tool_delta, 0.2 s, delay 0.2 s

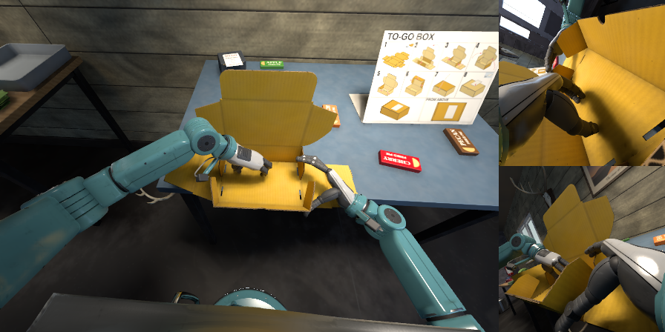R 139 469 281, -97 23 8, -1 -39 92, 96, tips 14 -33 111, 21 117 118, 6 120 118. L 5 507 349, 5 96 29, -100 3 9, 58, tips 15 -9 125, 21 -83 125, 4 -82 125. Base. Head 4 54. Camera 1325, 0 81 59, 100 0 0

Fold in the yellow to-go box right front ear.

R502510500500506510500t501504501i500493503m498495501 L508500513501502499485t512484499i500504500m500499499 B500500500 E501500
